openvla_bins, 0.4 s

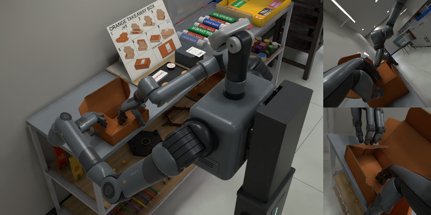R -136 66 1753, 12 79 61, -96 -8 28, 84, tips 17 -9 123, 28 95 124, 6 88 124, -16 85 121. L -258 89 1644, 34 36 87, -50 85 -15, 23, tips 16 -27 124, 25 -65 124, 6 -67 124, -14 -67 121. Base. Camera 2002, -2 -76 -65

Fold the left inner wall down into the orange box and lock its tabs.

128 128 128 128 128 128 185 128 128 128 128 128 128 128 128 128 128 128 128 129 134 145 67 99 164 64 128 128 128 128 128 128 128 128 128 128 128 128 128 128 128
